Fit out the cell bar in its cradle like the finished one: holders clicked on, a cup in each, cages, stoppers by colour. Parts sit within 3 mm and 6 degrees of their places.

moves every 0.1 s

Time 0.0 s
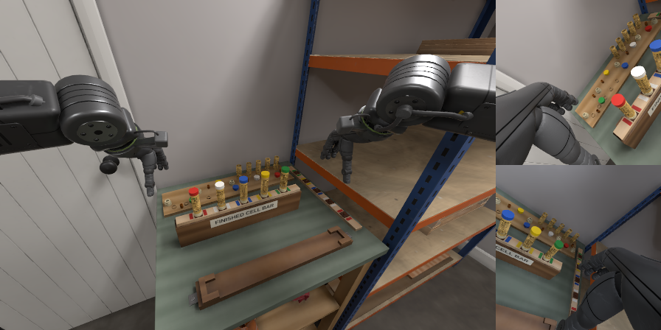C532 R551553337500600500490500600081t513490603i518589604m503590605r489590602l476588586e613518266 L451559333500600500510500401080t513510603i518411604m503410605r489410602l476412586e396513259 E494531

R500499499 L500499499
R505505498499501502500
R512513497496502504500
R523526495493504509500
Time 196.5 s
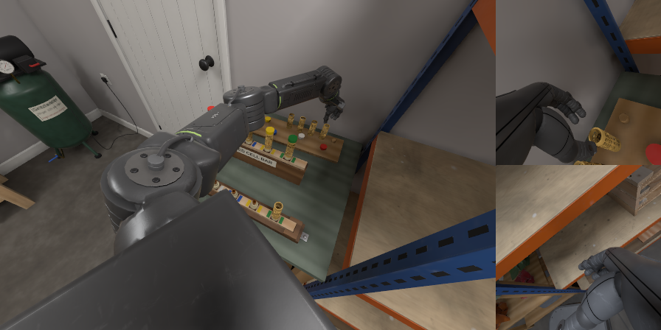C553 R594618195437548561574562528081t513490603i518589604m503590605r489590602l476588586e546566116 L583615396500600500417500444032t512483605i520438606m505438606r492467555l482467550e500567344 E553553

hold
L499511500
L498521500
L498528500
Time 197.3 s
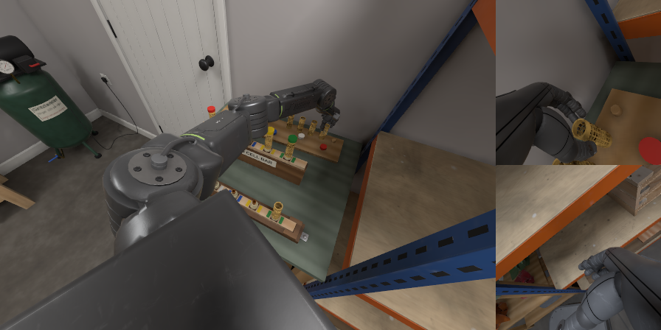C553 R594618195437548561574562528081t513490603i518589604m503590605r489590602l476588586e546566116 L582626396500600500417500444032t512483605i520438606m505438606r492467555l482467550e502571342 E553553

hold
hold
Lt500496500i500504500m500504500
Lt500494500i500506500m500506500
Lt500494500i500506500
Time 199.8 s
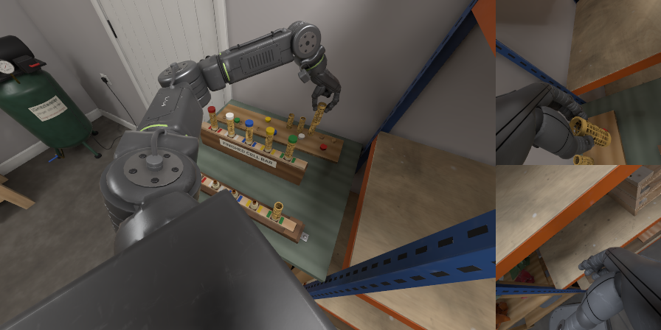C553 R594619195437548561574562528081t513490603i518589604m503590605r489590602l476588586e546566116 L556582367500600502400500509018t513476604i520446605m506445606r491466549l482466544e464556350 E553553

L456475452499524501500
L455481452499524501500r500499499l500499499
L453489451499524501500
L453497450498524501500
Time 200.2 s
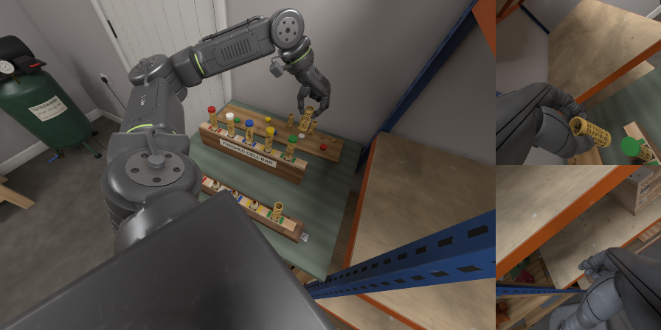C553 R594619195437548561574562528081t513490603i518589604m503590605r489590602l476588586e547566116 L541575351500600502407499536018t513476604i520446605m506445606r492465548l482466543e451552347 E553553

L453505449498524500500
L454511450498524500500
L454517451499524500500
L456523453499524501500
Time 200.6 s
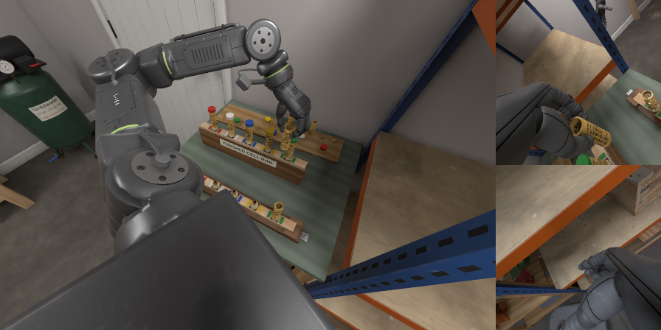C553 R594619195437548561574562528081t513490603i518589604m503590605r489590602l476588586e547566116 L526578334501600501420500560018t513476604i520446605m506445606r492465548l482465543e436546341 E553553

L458531455499524501500
L461538458499524501500e477488483
L466545464499523501500
L472550470499523500500
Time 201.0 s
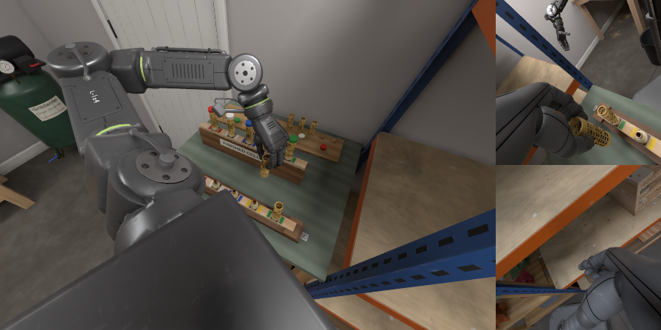C553 R594618195437548561574561528081t513490603i518589604m503590605r489590602l476588586e547566116 L512590320500600501440499580018t513476604i520446605m506445606r492465548l482465543e427541335 E553553

L481550479499521500500
L488546487499518500500
L494536494
L497526498500505501500
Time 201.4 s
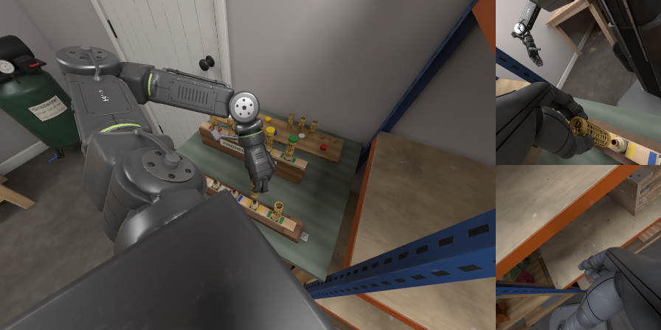C553 R594618195437548561574561528081t513490603i518589604m503590605r489590602l476588586e547566116 L507606314500600500458500591018t513476604i520446605m506445606r492465548l482465543e429544336 E553553

L499514499
hold
hold
hold
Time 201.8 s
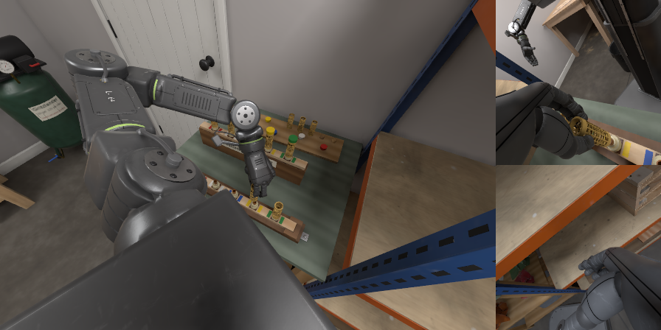C553 R594618195437548561574561528081t513490603i518589604m503590605r489590602l476588586e547566116 L507609314500600500459500591018t513476604i520446605m506445606r492465548l482465543e430545337 E553553

hold
L501507500500500499500
L501513499
L501518499
L500516499
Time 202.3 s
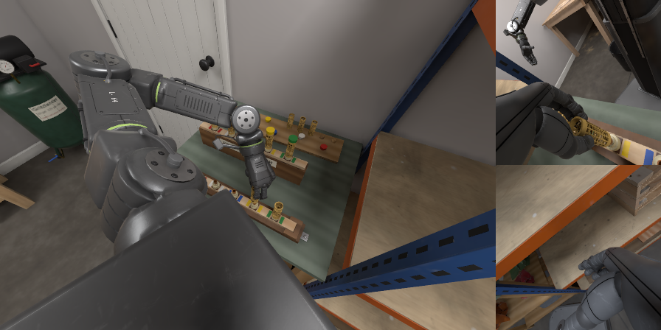C553 R594618195437548561574561528081t513490603i518589604m503590605r489590602l476588586e547566116 L507613314500600500459500591018t513476604i520446605m506445606r492465548l482465543e431546338 E553553

L500513500
L500509500
L500507500
L499506500
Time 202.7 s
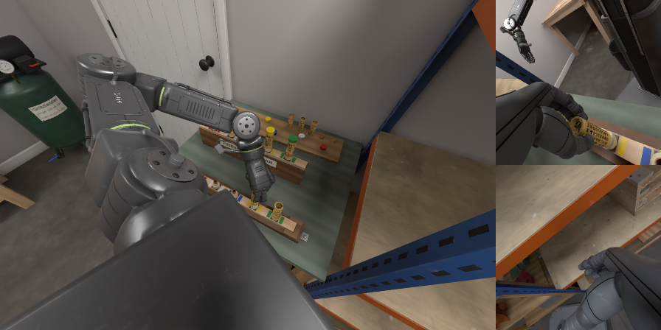C553 R594618195437548561574562528081t513490603i518589604m503590605r489590602l476588586e547566116 L508617314500600500459500591018t513476604i520446605m506445606r492465548l482465543e432547338 E553553

hold
hold
L500500499
Lt500492498i500504499m499506497r500499500
